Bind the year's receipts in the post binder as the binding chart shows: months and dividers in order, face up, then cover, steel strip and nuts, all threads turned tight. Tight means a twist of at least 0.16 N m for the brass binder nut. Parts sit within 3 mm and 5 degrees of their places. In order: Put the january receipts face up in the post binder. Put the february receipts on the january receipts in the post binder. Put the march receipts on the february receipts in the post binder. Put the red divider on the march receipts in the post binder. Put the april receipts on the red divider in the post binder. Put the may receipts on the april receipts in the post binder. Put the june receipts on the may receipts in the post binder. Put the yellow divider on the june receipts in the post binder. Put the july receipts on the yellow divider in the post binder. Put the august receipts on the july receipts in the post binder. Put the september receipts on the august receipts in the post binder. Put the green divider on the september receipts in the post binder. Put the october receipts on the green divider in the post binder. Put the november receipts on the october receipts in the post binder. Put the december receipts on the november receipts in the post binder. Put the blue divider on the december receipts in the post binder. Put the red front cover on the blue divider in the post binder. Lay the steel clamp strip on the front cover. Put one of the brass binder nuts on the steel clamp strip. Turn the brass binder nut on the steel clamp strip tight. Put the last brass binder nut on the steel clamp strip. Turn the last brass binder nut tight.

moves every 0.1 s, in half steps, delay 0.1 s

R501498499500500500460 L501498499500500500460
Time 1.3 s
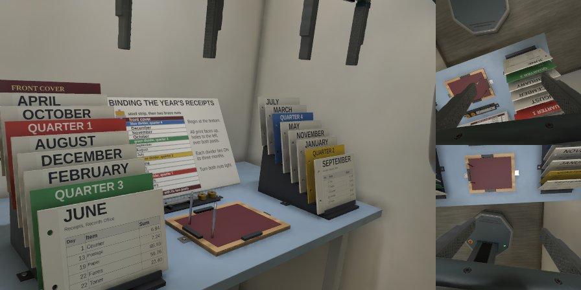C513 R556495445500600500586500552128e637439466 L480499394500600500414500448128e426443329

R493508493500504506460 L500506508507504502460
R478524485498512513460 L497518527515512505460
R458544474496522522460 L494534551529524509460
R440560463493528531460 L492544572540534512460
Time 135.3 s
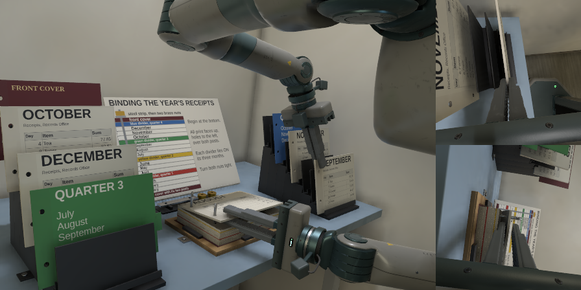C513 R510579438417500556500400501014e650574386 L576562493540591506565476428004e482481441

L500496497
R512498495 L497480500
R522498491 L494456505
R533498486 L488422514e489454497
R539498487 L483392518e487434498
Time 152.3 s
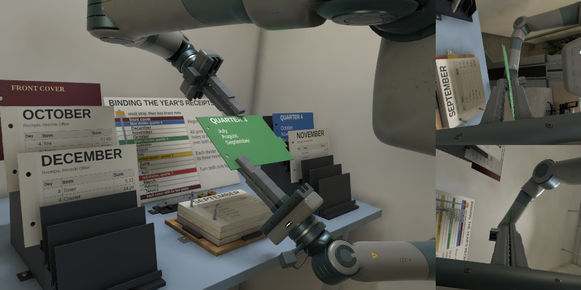C513 R513548434428445543538418459001e645578423 L514529470568556452539418458014e455481419

R494544505473500476500 L493502477522496513500e457472452
R493552507469500471500 L503520438533492519500
R493558507466500468500 L511530410537490520500
R493560507465500467500e519492392 L516532395539490519500
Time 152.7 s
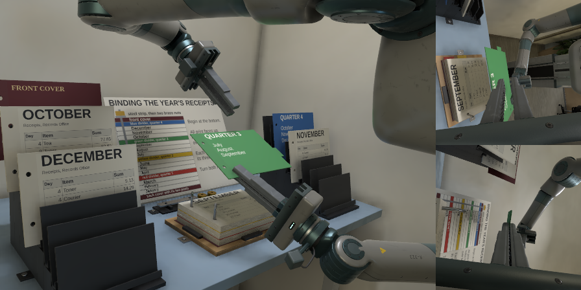C513 R512556436421464550525407473001e650577411 L511529467564567463546428449014e445476407

R493560507465500467500e511486375 L517534388537490518500
R495558507468500470500 L519536383536492516500
R500548506472500474500 L518538382534492517500
R500536503478502482500 L517532399529492514500
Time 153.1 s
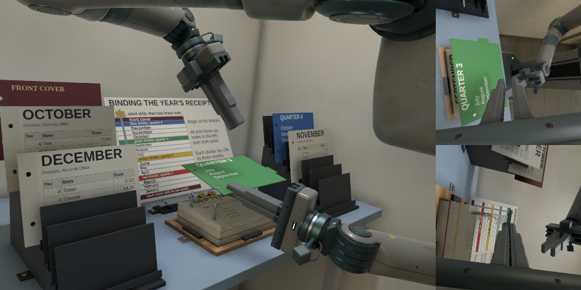C513 R510565437417487554509401490001e651576396 L513534451558579480555444439014e435474390

R501518501488502489500 L514518434
L509506471508498503500
hold
hold
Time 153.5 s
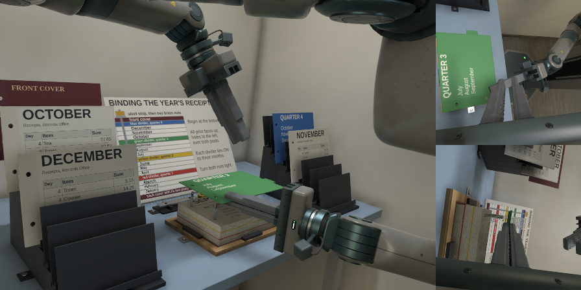C513 R510570437417500555500400500001e650573385 L515538438553585493561456434014e430474375

R503498500500500500500
R503498497
hold
hold
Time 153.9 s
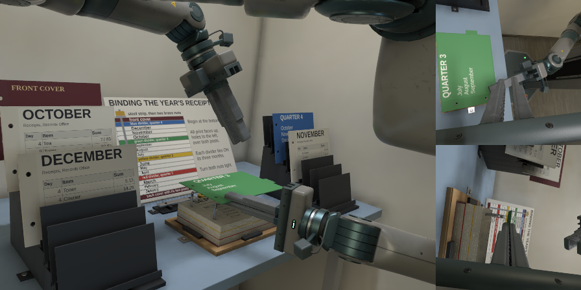C513 R510570437417500555500400500001e650573385 L515538438553585493561456434014e430474375

R503502500
R503506500 L500498500
R503508500500500500500 L479490497500500503500e495488486
R504508499 L451480496501502504500e493478471
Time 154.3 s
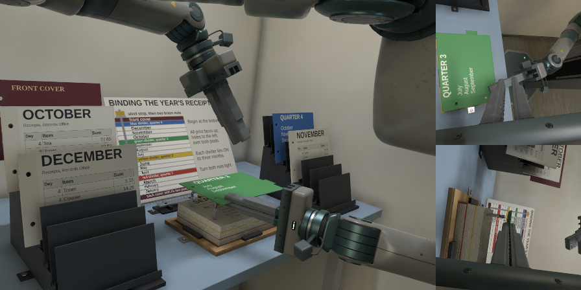C513 R510571437417500555500400500001e650573385 L515538438553585493561456434014e430474375

R504512499 L415468493502502509500
R501516499 L391460490502502511500
R501518499 L376456488502502514500
R501518499 L369454489502504514500
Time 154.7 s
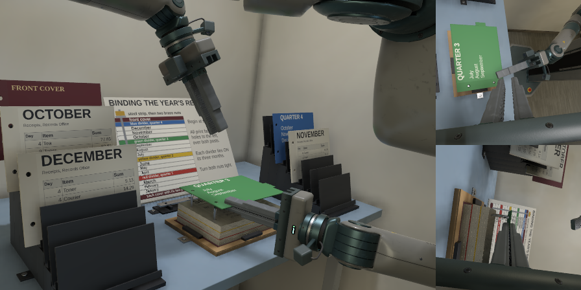C513 R510573437417500555500400500001e650574385 L500533437549587493562460433014e428470368

R503512500 L369456489502504514500
L367456490502504514500e497470457
L366460488499504514500
L366460488499504514500
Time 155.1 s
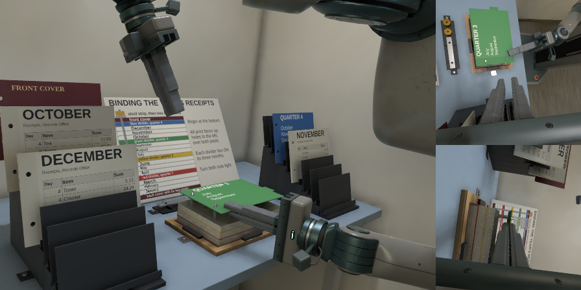C513 R510575437417500555500400500001e651574387 L477526435542591494564466431014e427466358

L365464487501502513500
L363466488502502514500
L363470488502502514500
L365472490501502513500e502482496
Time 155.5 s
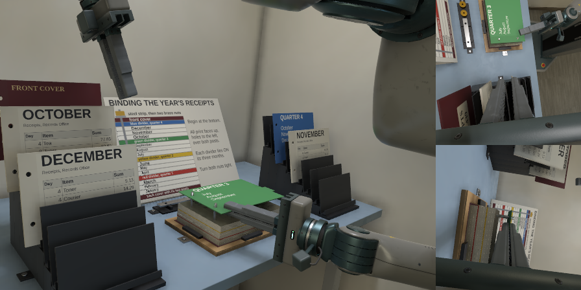C513 R510575437417500555500400500001e651574387 L453520433536593494565471430014e427463353

L379476491501502513500
L398482492501502510500
L435490494
hold
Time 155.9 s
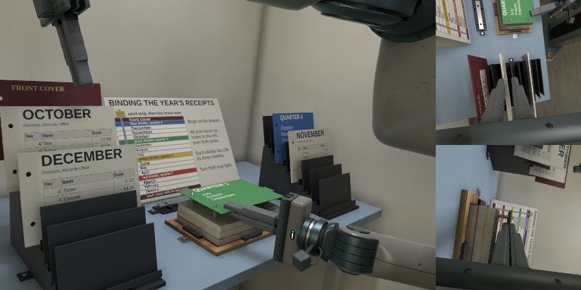C513 R510575437417500555500400500001e651574387 L433517431531595495566475429014e427460352

hold
hold
hold
hold
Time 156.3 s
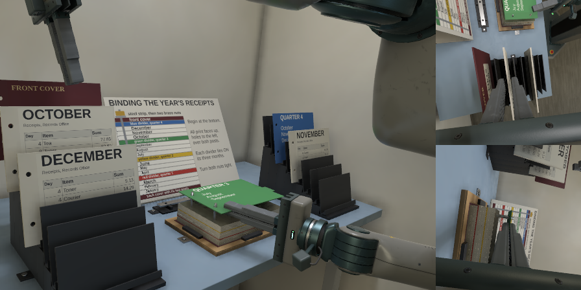C513 R510575437417500555500400500001e651574387 L431517431530595494566475429014e427460352

hold
hold
L504496502
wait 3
R503506500 L506512497
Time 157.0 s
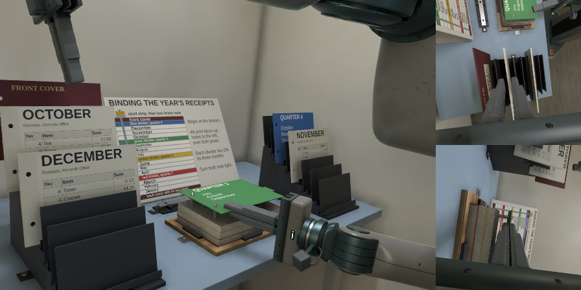C513 R510575437417500555500400500001e651574387 L431516432529595494566476429014e427460352

R503512500 L509528495
R503512500 L513544491
L515552489
L515554489
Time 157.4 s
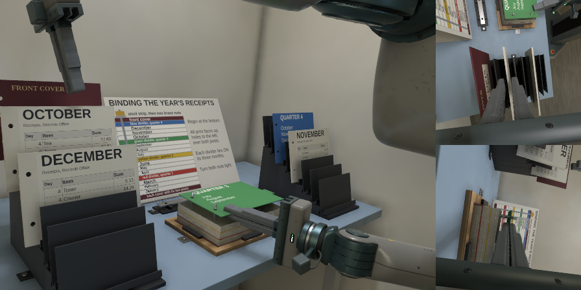C513 R510577438417500555500400500001e651574388 L432522431529595494566476429014e427462351

L513550491
L512542492
L509532492
L506520495
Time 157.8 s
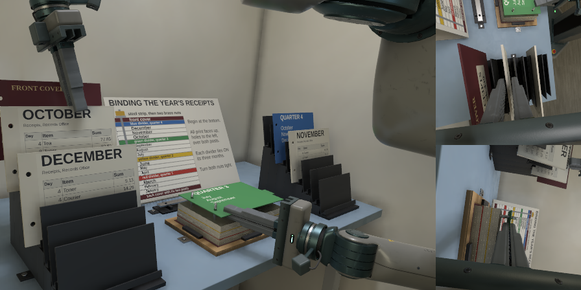C513 R510577437417500555500400500001e651574388 L434530429529595494566475429014e427466349

hold
hold
hold
hold
R501498499500500500513 L503496500499500501486
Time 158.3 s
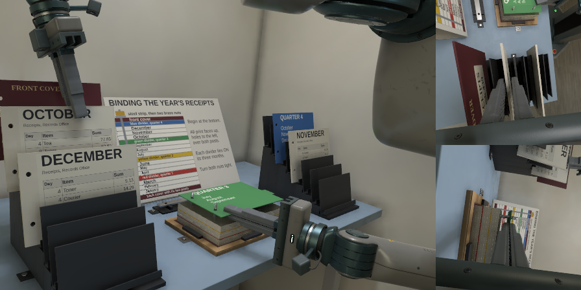C513 R510577437417500555500400500001e651574388 L434533429529595494566476429014e427467349

hold
hold
hold
R509498498 L501488501
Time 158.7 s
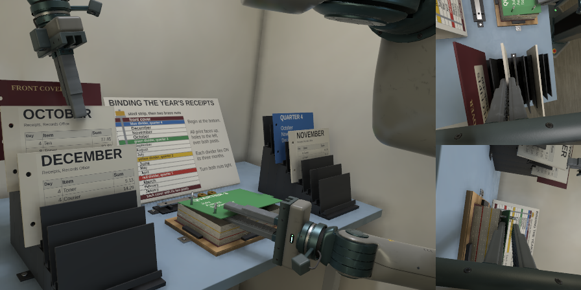C513 R510577437417500555500400500014e651574388 L434532429529595494566475429004e427467349

R520498495 L498470504
R532498490 L494442511
R539498489 L491412516e503464521
R540498488e537488496 L497394527e505452533
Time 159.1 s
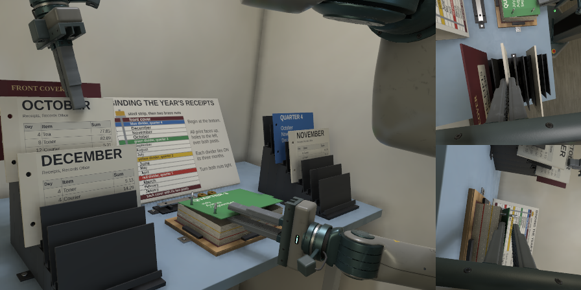C513 R513577437417500555500400500014e653574388 L433527430529595494566475429004e427466350

R542498487 L512392540e509448546
R535492488504500504500 L538416557
R522478491511500509500 L565448573
R509462492519500518500 L586474584
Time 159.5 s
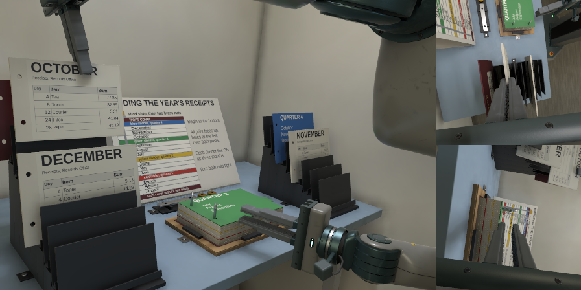C513 R520577434417499555501400499014e660572388 L435511437529596494566475429004e428458357

R503448492528500526500 L596490589
R503438489534500532500 L600494588
R505432485536498535500 L601494589503500500500e522488585
R505430482536498535500 L602494586e526488586
